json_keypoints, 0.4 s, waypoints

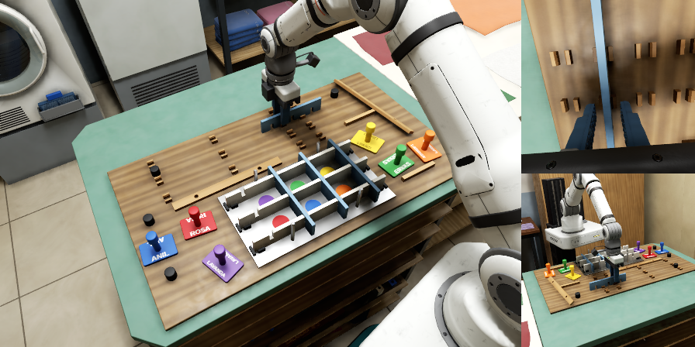R 684 -138 41, 0 -1 -100, -98 21 -1, 28. Base. Camera 119 373 719, 51 -39 -77, -65 -76 -5
{"arm": {"points": [683.1, -137.7, 161.2, 707.2, -143.6, 41.4, 660.2, -133.3, 41.1]}, "base": [0.0, 0.0, 0.000]}

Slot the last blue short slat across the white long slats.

{"arm": {"points": [682.8, -137.5, 159.6, 693.3, -140.5, 39.7, 673.7, -136.2, 39.5]}, "base": [0.1, 0.0, 0.000]}
